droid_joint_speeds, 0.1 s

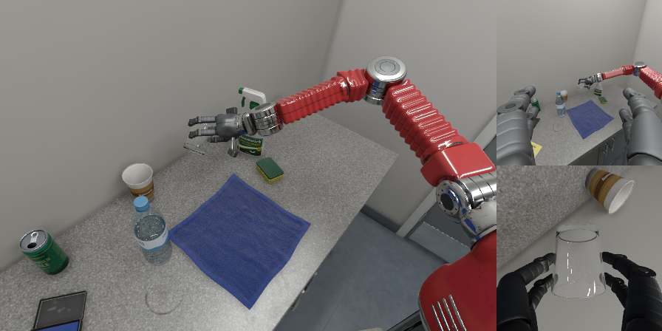R joints -10 102 -1 102 -142 44 -146, 562 -665 1111, 72 -47 -51, 69 40 61, 65, tips 19 -42 147, 18 39 146, -18 42 146, -18 -44 147. L joints 68 25 -11 114 -83 77 -95, 443 59 1420, 20 -97 -12, -98 -19 -6, 126, tips 18 74 147, 18 -74 147, -18 -74 147, -18 74 147. Torso joints 479. Camera 573 22 1672, -16 -68 -72, -98 17 6

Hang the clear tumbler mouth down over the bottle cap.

[0.56, -0.18, -0.28, 0.00, 0.40, -0.28, 0.03, 0.60, 0.000, 0.000, 0.000, 0.000, 0.000, 0.000, 0.000, 0.000, 0.000, 0.000, 0.000, 0.000, 0.00, 0.00, 0.00, 0.00, 0.00, 0.00, 0.00, 0.00, 0.000, 0.000, 0.000, 0.000, 0.000, 0.000, 0.000, 0.000, 0.000, 0.000, 0.000, 0.000, 0.000]
